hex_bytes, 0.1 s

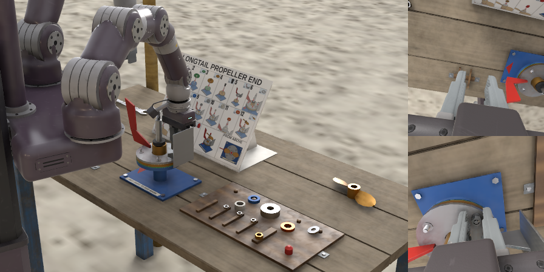R -75 838 1737, 0 100 0, 69 0 -72, 22. L -243 638 1974, 0 100 0, 71 0 -71, 30. Base. Camera 945, 0 42 91, 100 0 0

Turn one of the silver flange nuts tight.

7FC8048007F97F5876FFF800800800800800800ADB800800800
